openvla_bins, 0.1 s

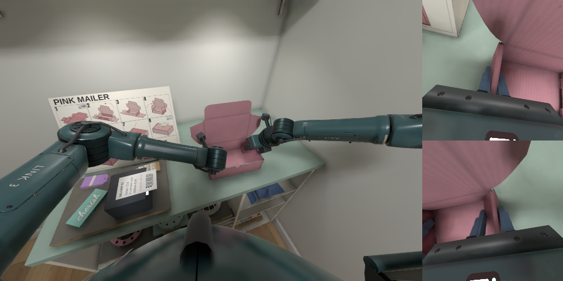R 174 30 626, -23 29 93, 95 -15 28, 27. L -23 82 604, -17 14 98, 97 -17 19, 9. Base. Camera 493, 0 -74 -68

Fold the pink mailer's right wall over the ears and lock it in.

129 130 129 130 135 126 49 128 128 128 128 128 128 21 128 128 128
